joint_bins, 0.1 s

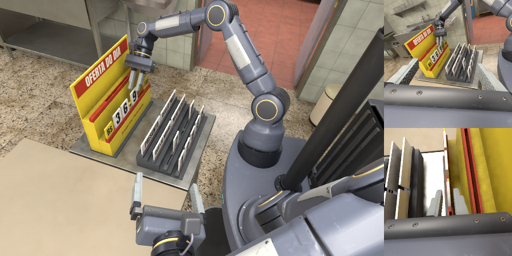R joints 24 43 1 65 23 75 69, 571 -304 179, 13 67 -73, 98 -18 1, 20. L joints 40 -2 3 117 55 93 31, 336 210 367, 25 -95 -19, -92 -16 -37, 110. Torso joints 543. Base. Camera 287 468 829, 3 -68 -73, -99 -13 8

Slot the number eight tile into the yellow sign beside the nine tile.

128 121 128 136 128 127 128 47 128 128 128 128 128 128 128 255 128 128 128 128
